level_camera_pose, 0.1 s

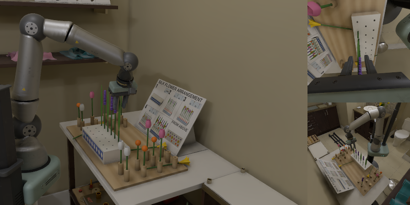R -131 427 1249, -19 93 32, -86 0 -51, 30. Camera 670, 1 31 95, 100 -4 0
R467607562481593532414500449030

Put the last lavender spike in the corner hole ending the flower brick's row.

R469601560
